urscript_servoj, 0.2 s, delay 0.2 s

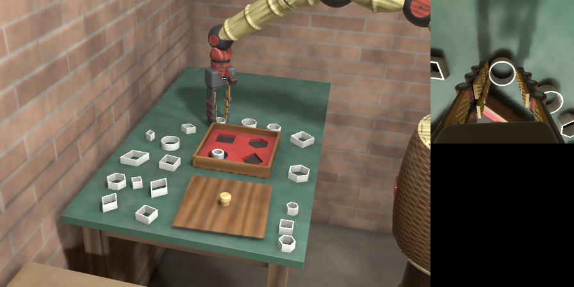R joints 14 61 17 48 0 54 23, 793 -195 835, -1 0 -100, -61 -79 1, 43. Torso joints 281. Base. Camera 269 1236 1601, 30 -81 -50, -93 -36 2
servoj([0.2500, 1.0679, 0.2887, 0.8413, -0.0041, 0.9432, 0.4070])
rq_move(172)
set_torso([0.281])
set_base([0.000, 0.000, 0.0000])

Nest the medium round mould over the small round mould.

servoj([0.2500, 1.0518, 0.2871, 0.8487, -0.0034, 0.9545, 0.4066])
rq_move(186)
